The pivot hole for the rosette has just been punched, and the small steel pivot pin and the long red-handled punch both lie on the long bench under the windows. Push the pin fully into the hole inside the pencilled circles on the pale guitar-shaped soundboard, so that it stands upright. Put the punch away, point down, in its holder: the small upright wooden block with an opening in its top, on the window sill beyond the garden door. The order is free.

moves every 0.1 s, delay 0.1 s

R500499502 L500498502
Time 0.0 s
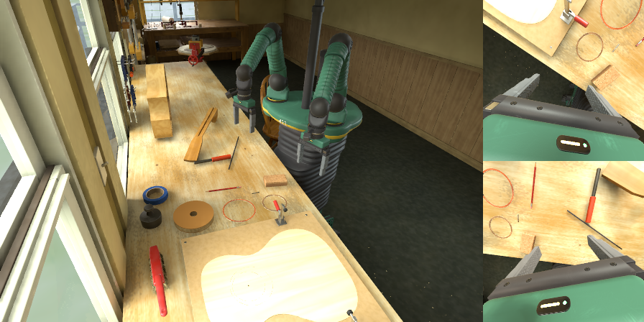C534 R498670570500600500437500577110e532571633 L568682498500600500437500577110e596570558

B496503498
B487510493
B476519486
B466527481
B460533478
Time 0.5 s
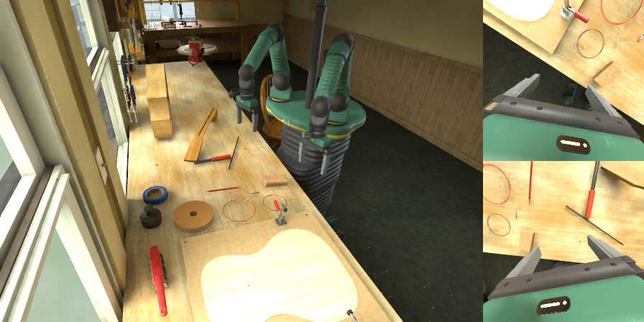C534 R506671574501600500440501580110e544570636 L574681501501600500440501580110e605570558

B458535476
B459533476
B464527480
R496500501 B474520486
L496498503 B486511492
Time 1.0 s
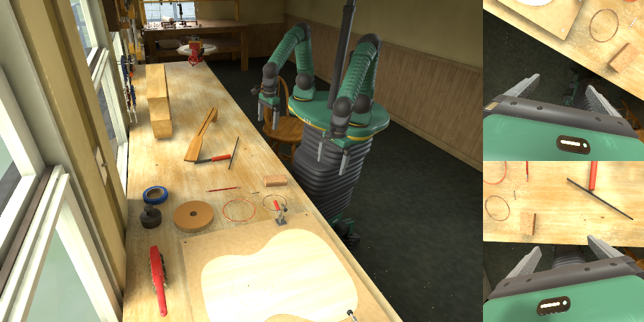C534 R531670579499600500446499584110e570571638 L592682500499600500446499584110e625570557

B496505496
B502507497
B506516495
B508525492
B510533488
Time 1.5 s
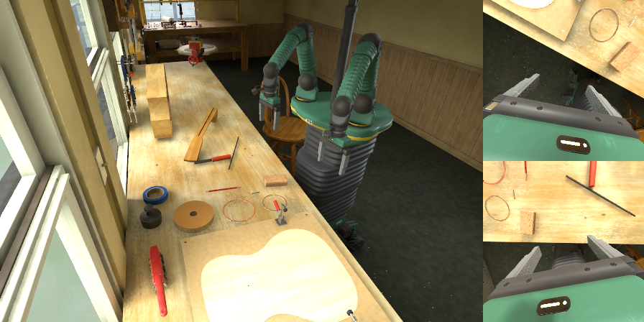C534 R529671577501600499448501585110e573571633 L590681497501600499448501585110e626570550

B513541485
B515547483
B517552481
B518556480
B519560479
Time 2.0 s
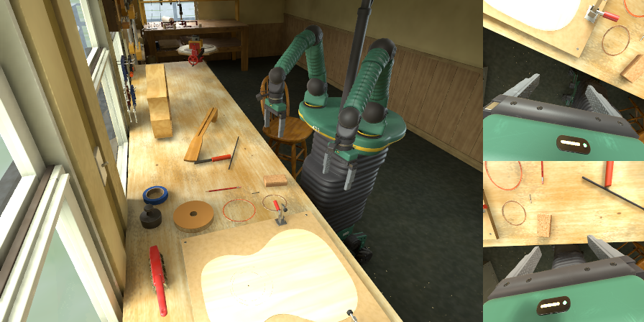C534 R534670555500600500454500589110e580571609 L589682471500600500454500589110e627570523

B520563477
B521565476
B521565477
B521564477
B520562477
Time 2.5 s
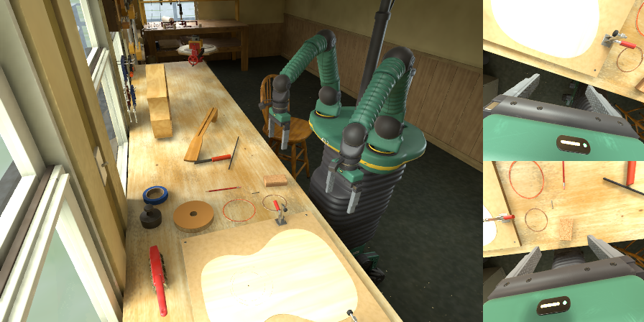C534 R536670530500600500461500592110e586571584 L584682442500600500461500592110e627570495

B519558479
B518554481
B516549482
B513543484
B511536487
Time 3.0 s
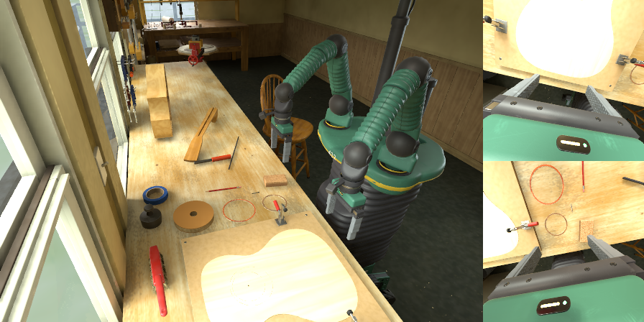C534 R535671504500600500469500595110e590570552 L576682412500600500469500595110e623570459

B509529490
B506521493
B504512496
hold
hold
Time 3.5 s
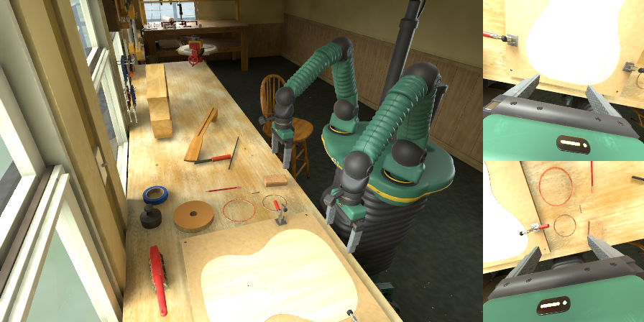C534 R535670496500600501471499596110e591570543 L573682403500600501471500596110e621570450

hold
hold
hold
hold
hold
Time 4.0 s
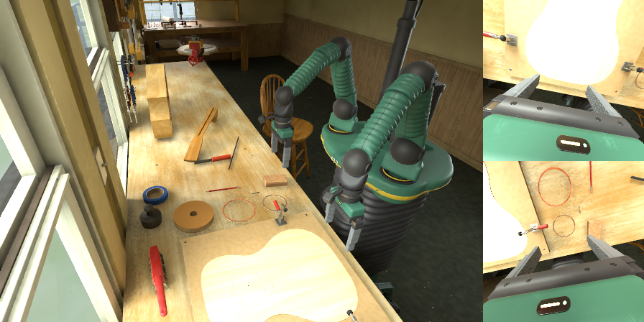C534 R535670497500600500471500596110e591571543 L573681405500600500471500596110e621570449

hold
hold
hold
hold
Le504501493
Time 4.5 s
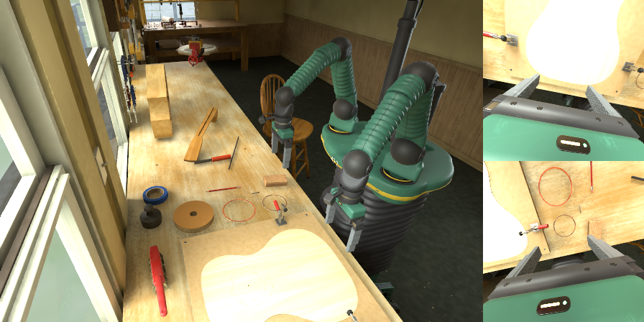C534 R535670497500600500471500596110e591571542 L573682404500600500471500596110e621570449

Le508501488
Le509501487
Le509502487
Le510502486
Le510503486
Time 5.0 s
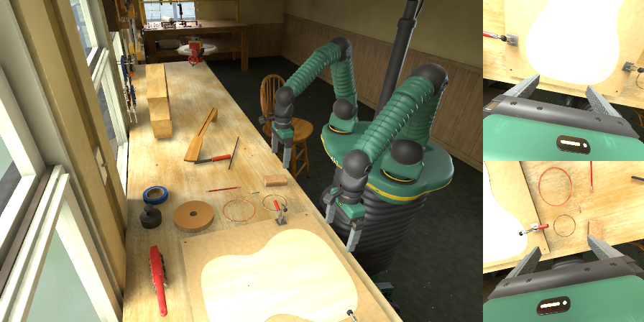C534 R535670497500600500471500596110e591571543 L573682404500600500471500596110e625570444

Le510504485
Le511505484
Le512505483
L501499501e512506481
R501499501500500500460 L501499501500500500460e513508480
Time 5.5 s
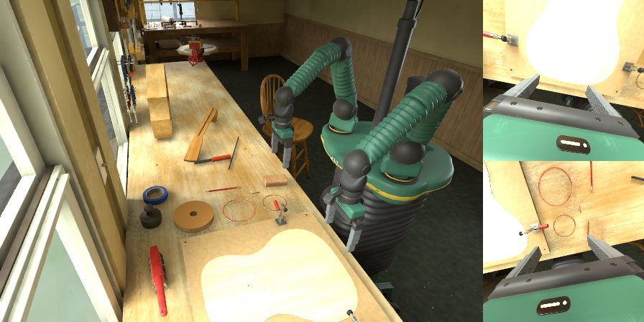C534 R535670497500600500471500596110e591571543 L573682404500600500471500596110e633572435

R496501510499509501500 L496501512499508501460e507504491
R487505525497523502500 L488504528496521502460e499498504
R481507537495531503500 L483505540494530503463
R479508541494534503500 L482505545494532503500
R479508540494535503500 L482506545495533503500
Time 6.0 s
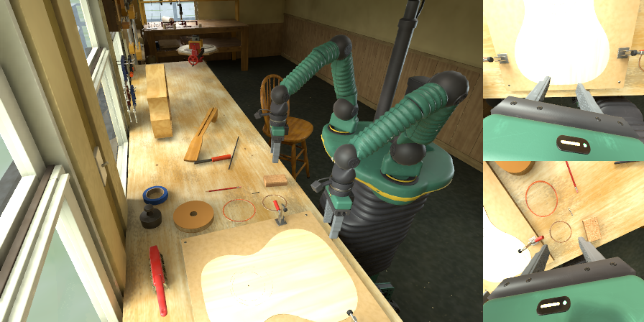C534 R528674509496600495511505599070e591569547 L566685418496600494509507599054e632572436

R479508538495534503500 L482507542495533503500
R479508537495534503500 L482507541495532503500
R480508537495534503500 L482506541495532504500
R480508538495534503500 L482506542495532504500
R480509538495534503500 L483507543495532503500e483505500
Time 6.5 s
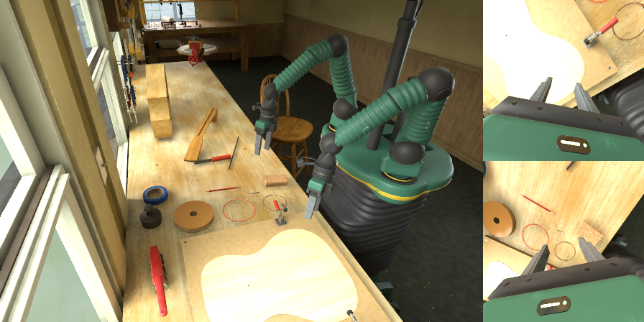C534 R517678527488599491563515576070e590569550 L557688438486598489558517580054e628571440

R480510538495534503500 L483507543495532503500e481506499
R480511537495534503500 L482508541495532504500e479507501
R481511535493534504500 L482509539493532504500e477507505
R481512533490532504500 L483509539491531504500e474508510
R482513533487531504500 L484509538488529504500e471508516
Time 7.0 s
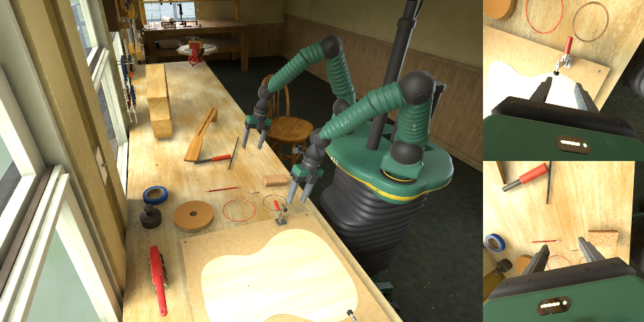C534 R505686548476596489595526516070e583571553 L546694461474596489593528525054e614575442

R482514533485531505500 L484510537485528504500
R481514533485531505500 L484511535484528505500
R482515532485531505500 L484511534484528506500
R482515530485531505500 L484512534484528506500
R482515530485531505500 L484512534484528506500e469520520
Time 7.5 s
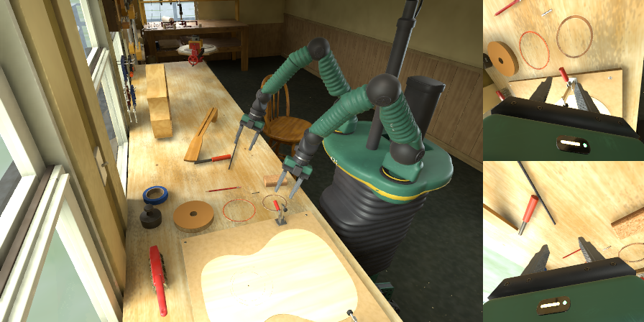C534 R495694563462591483587529460070e575575561 L537700478460590481590534472054e600580451

R482515531485528506500 L484512534484528505500e470522520
R482516531484525506500 L484512534484528505500
R481517531483523506500 L483513534484525506500
R480517532482520507500 L484513534483521507500
R479517533482519508500 L484513533482517508500
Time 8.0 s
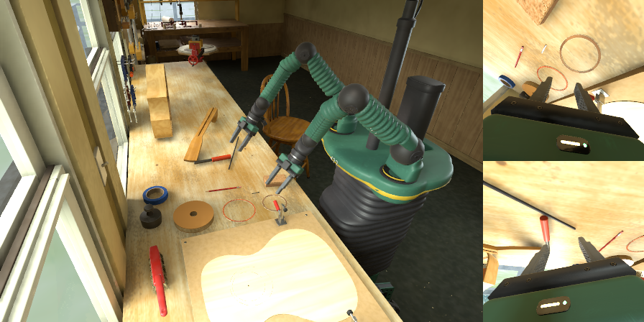C534 R483705582444580479551513415070e565586583 L527709499441578479558523422054e582594468

R479516533482518509500 L483513533482515508500
R484511524487513507500 L483514534482515508500e485535542
R493503510494506504500 L483514534482515508500e485541535
L489510524486511506500e488535521
L496503509494505504500
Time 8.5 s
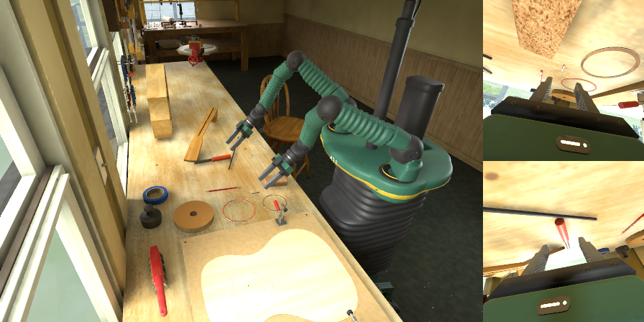C534 R477711593434571476533499405070e560595592 L518717518427563474533500406054e574612487

R501497497 L500498499499501502500
L501498497
hold
hold
hold
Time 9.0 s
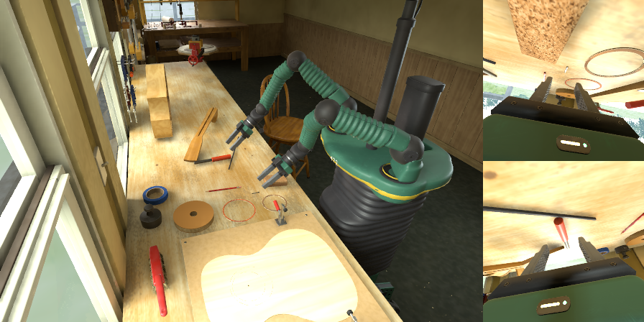C534 R477710592433571476533499406070e560595592 L518717518425561475532500405054e574613487

hold
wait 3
R502497498 L502497498
R503496497
hold
hold
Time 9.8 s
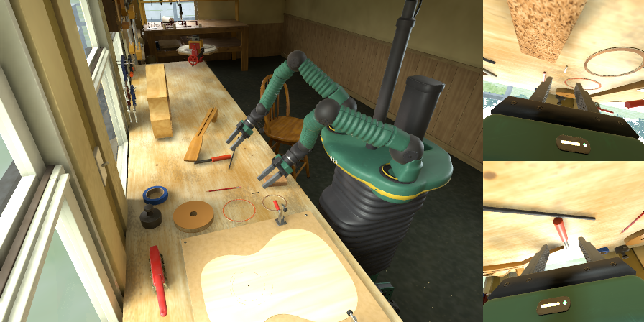C534 R477710592433571476533499406070e560594592 L518717517425562475532500405054e574613487

L501498499
R500498500500500500482 L501498499500500500470
R495505498 L499502498
R487514495 L496508497
R481520492 L494511497500501500500
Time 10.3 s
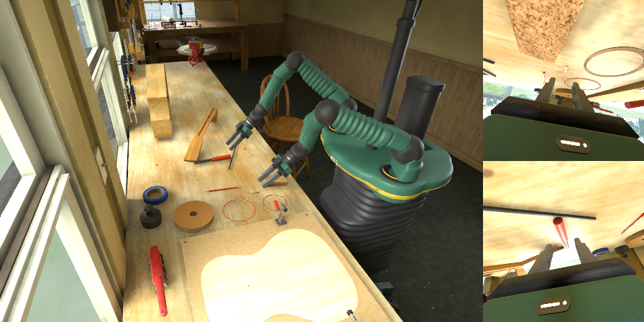C534 R474713591434571476533499406052e558598592 L517718517425562474532500405026e573614487

R479522493501499501500 L494512497
R481521494 L494511497500501500500
R483518494 L496510497
R488514495 L498509498
R494510498 L499508498
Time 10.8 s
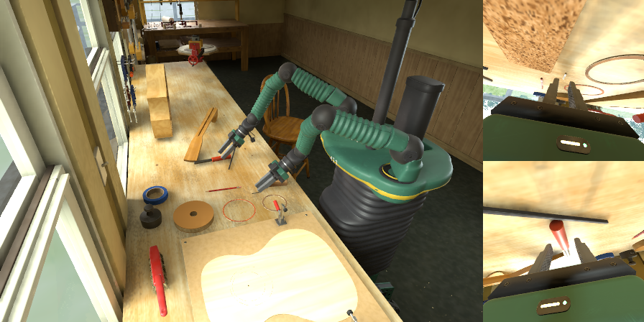C534 R464724587433571476534500406052e550610592 L514725515425562475531499405024e572619487

R498507499 L500507499
R501506499 L501506500
L502504500
R501500500 L501501499
hold
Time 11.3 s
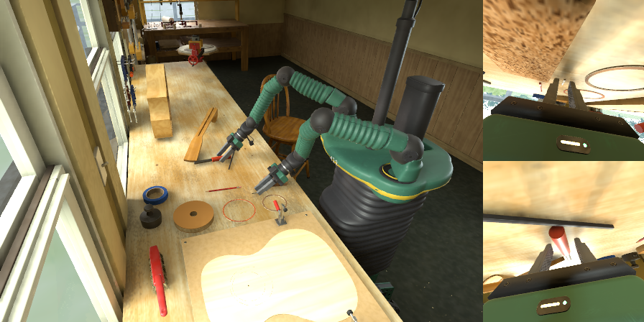C534 R463727587433570476534500406052e549612592 L513728515425561475531499405023e571621488

hold
R501498499500500500460 L501501499500501500476
R501498499500500500460
R501498499500500500460 L501501499500500499500
R501499499500500500463
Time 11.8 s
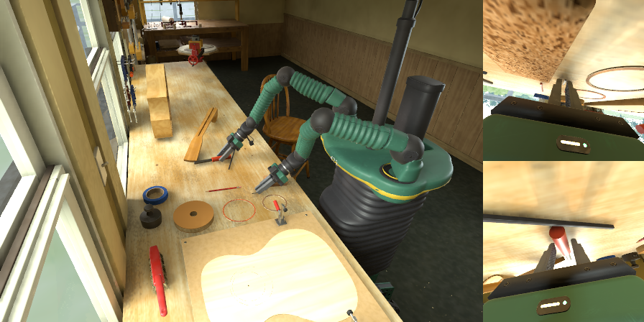C534 R463727587433570476534500406025e549613592 L513728516425561476530500405004e571621488

L501501497
hold
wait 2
R501479499 L501481497e502488493
R501461498501499500500 L501463496e506472488
R504453495502498501500 L501454493502499500500e509466485
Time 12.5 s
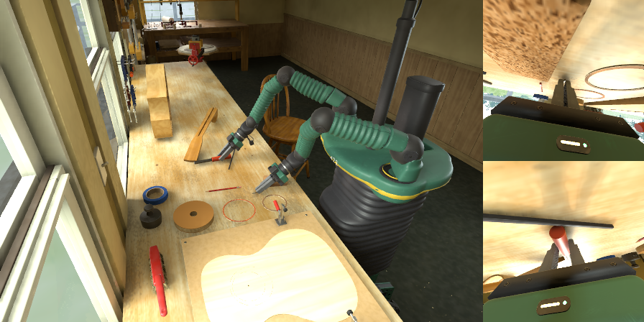C534 R463723588433571476534500406025e552607591 L513723515425562476530500405004e573615485

R509457492504495502500 L501457488504496501500
R511463488510488503500 L500463480511487500500
R512468485516482504500 L498470473518479500500
R514471483519479505500 L497474467521476500500
R516473482520478505500 L498476464522475500500
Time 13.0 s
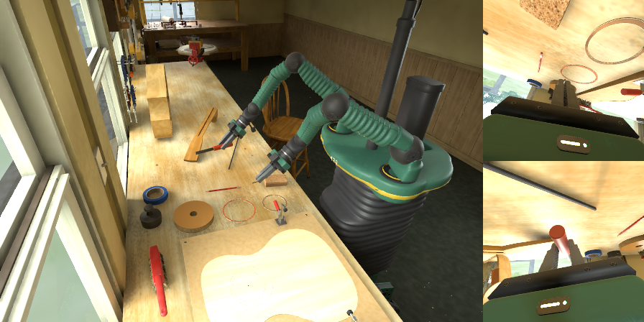C534 R468704582435572476551518416025e560591584 L513704506430566473549518415004e579600472

R517474481520478505500 L499476463523475500500e514481464
R517474481519478505500 L499477463523475500500e515483463
R517474482519478505500 L498479463523475500500
R517474481520478505500 L498481463522475501500
R517475481520478505500 L498483462522475501500
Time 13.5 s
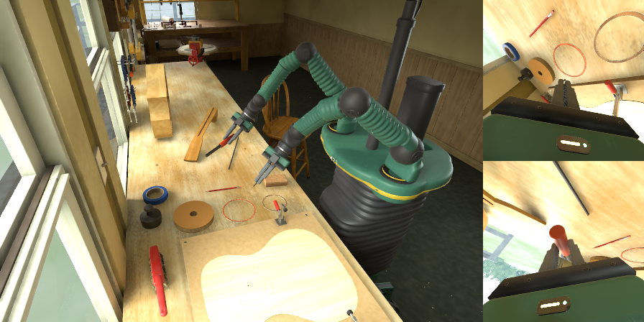C534 R476691573437574477575549455025e570579576 L511693486442577474579546460004e588589454

R517475482519478505500 L498485461521475501500
R517476482519478505500 L497488459519474503500e515496475
R517478482519478505500 L496491458517472505500e511499478
R516480481519479505500 L496494457516471506500
R516480481519479506500 L496496456515471506500
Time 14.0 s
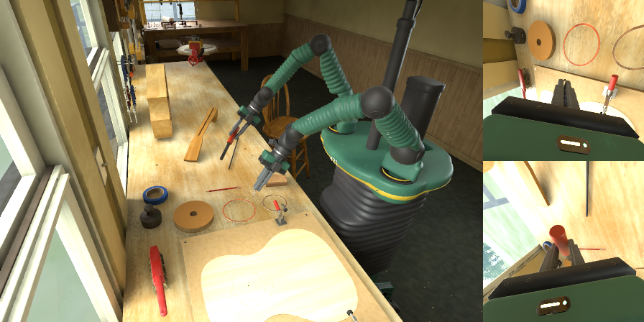C534 R484680565439576479578563501025e580572571 L510687468449583477582555513004e596586444

R516481482519479506500 L497498456515471505500
R516481482519478506500 L497499455515471505500
R516483481519478507500 L497500455515471506500e506507480
R517484481518479507500 L496500455516472506500
R517484482518479507500 L497500456516472506500
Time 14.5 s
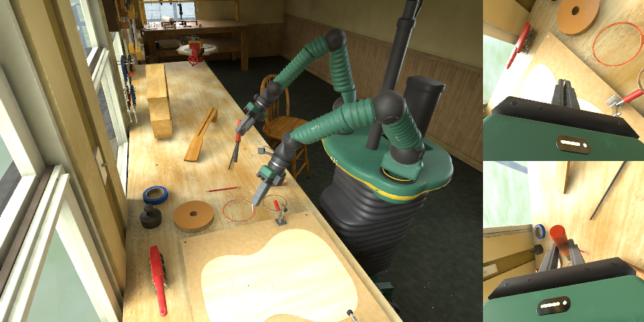C534 R493670555437575481556561557025e596566566 L507687442454585474550549572004e601588433

R516485482518479507500 L497500456515471506500
R516486482518479507500 L497502457515471506500
R516487482519479507500 L496505458515472505500
R516487482519478506500 L496508457514473505500e500518480
R515487482519478506500 L496512458513475505500
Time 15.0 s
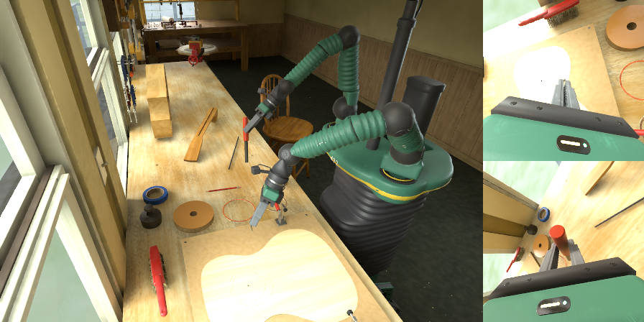C534 R501663545434573482519540590025e608563563 L505689418459588475500527596004e602594424

R516487482518479507500 L497518459511479505500
R516486483518479507500 L497522459509482504500
R516487483518479507500 L496525461508483504500
R515488484517480506500 L496528463507483504500
R510492490511487504500 L497528468506485503500
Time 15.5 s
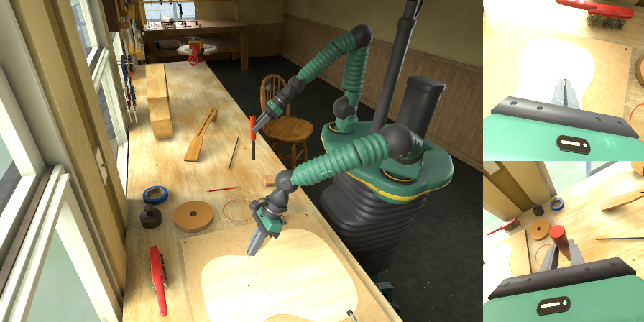C534 R509656535432571480478506597025e620563561 L503702396462590478462507592004e600608415

L498526476505489502500
L499523487502494502500e494523493
L500519497
L501510502
hold
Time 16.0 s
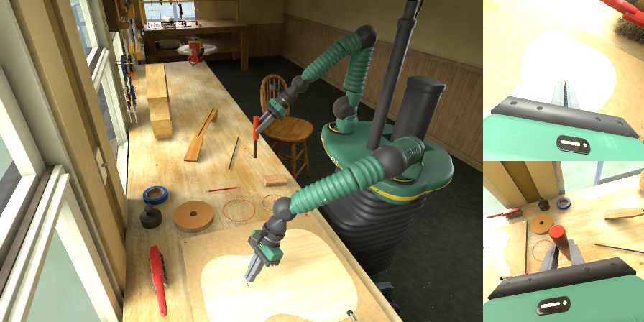C534 R511655533432571479471500596025e621563561 L502715387462590478449500586004e597617412

L501498502
hold
hold
hold
hold
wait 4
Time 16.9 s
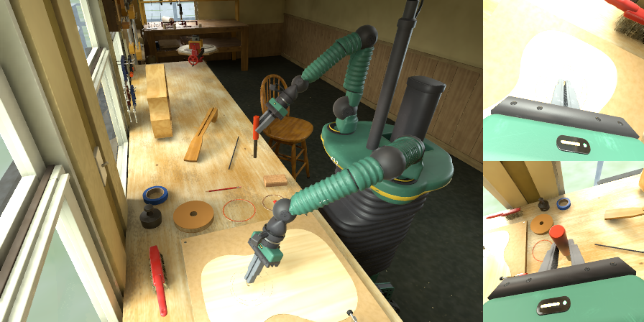C534 R511655534432571479471500596025e621563561 L502715387462590478450500586004e597617412

R501499503 L501498502
R501499504 L500497503
hold
hold
hold
L503501503501500498500
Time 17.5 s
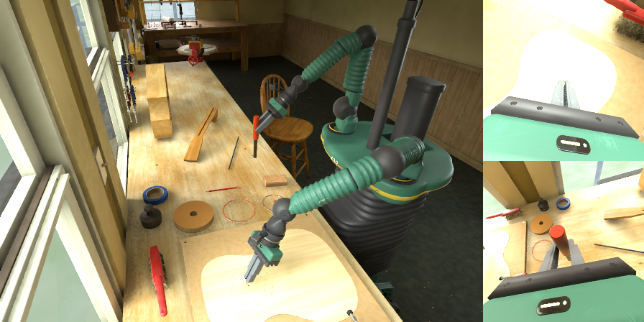C534 R511656534432571479471500596025e621563561 L502715388462590478450500586004e597617413

L504504506502500497500
L504505506502500497500
L503504504502500497500
L502503502
L501502502
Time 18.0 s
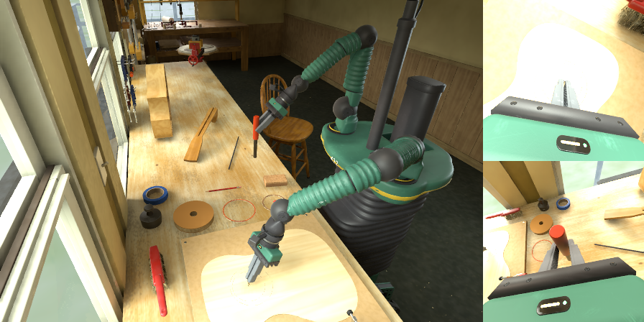C534 R511656534432571479471500596025e621563561 L503718390466592481450500587004e596620413

L501500501
hold
hold
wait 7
L502498500
hold
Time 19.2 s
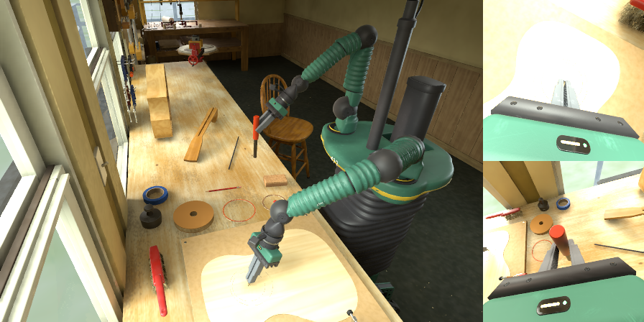C534 R511656534432571479471500596025e621563561 L503718390466592481450500587004e596620412

L501498500
L500499500
L499499500
hold
L499499500
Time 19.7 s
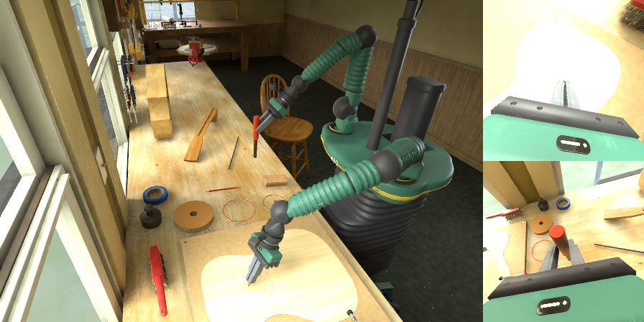C534 R511655534432571479471500596025e621563561 L503718389466592481450500586004e596620412

hold
L499499500
L500499501499500501500
L501500501499500502500
L502500502498500503500
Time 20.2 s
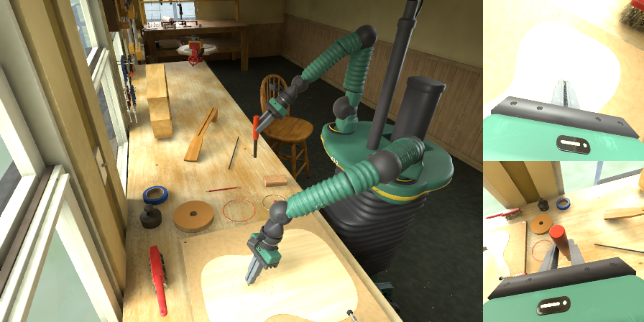C534 R511656534432571479471500596025e621563561 L503719389465592480450500587004e596620413

L503500502498500503500
hold
hold
hold
hold
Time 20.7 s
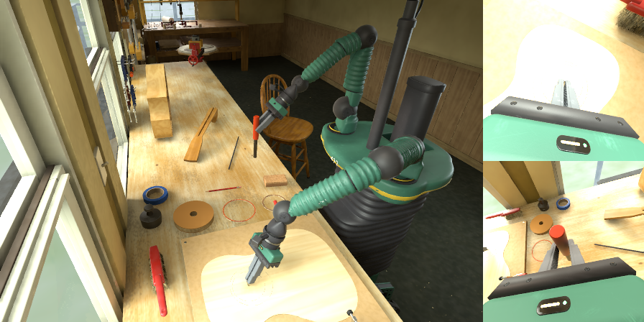C534 R511656534432571479471500596025e621563561 L503719389462590478450500587004e596618413

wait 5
L501499501501500499500
L501499501501500498500
L501499500
L500499500
hold
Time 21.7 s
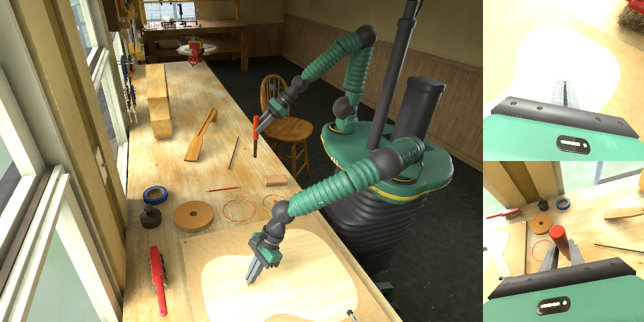C534 R511655534432571479471500596025e621563561 L503718389464591479450500587004e596619413

hold
L500500500500500502500
L501500500499500503500
L502500501498500503500
L503499502498500503500
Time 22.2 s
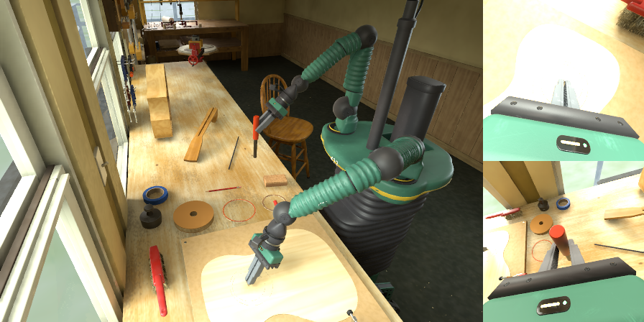C534 R511656534432571479471500596025e621563561 L503719389461589478450500587004e596617413

hold
L502498502499500501500
L501498501
L501498501500500500500
hold
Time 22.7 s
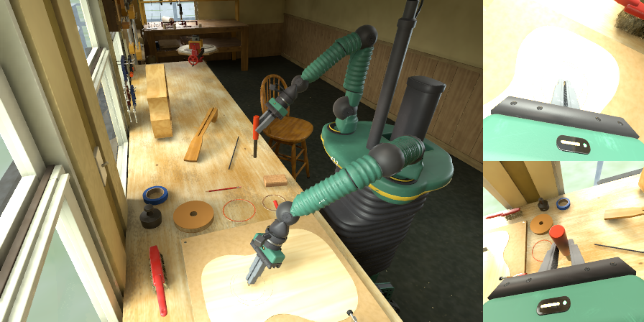C534 R511656534432571479471500596025e621563561 L503719389459588476450500587004e597616414

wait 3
L500499501
hold
hold
L500499501
L500499501499500501500
L500500500499500502500
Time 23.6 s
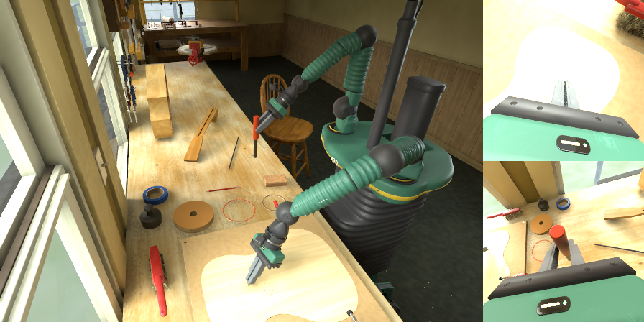C534 R511655534432571479471500596025e621563561 L503719389459588476450500587004e596616414

L500500501499500502500
L501500501499500502500
L501500501498500503500
L502501501498500504500
L502501502498500504500
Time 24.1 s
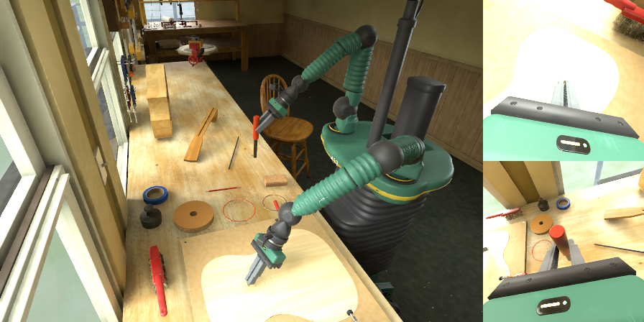C534 R511655534432571479471500596025e621563561 L503719389454585474450500587004e595613416

hold
L502501502
hold
hold
hold
L502500501
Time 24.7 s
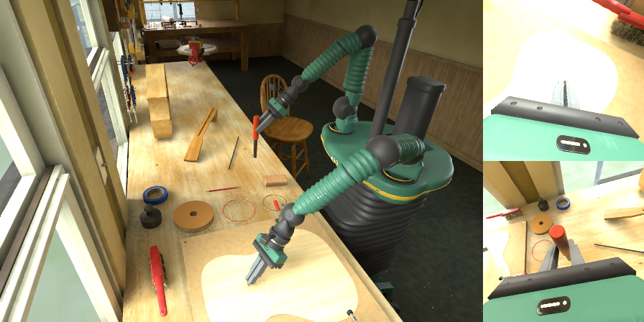C534 R511656534432571479471500596025e621563561 L503720389452583472450500587004e595612417

L501499501
hold
L501498501
L500498501
hold
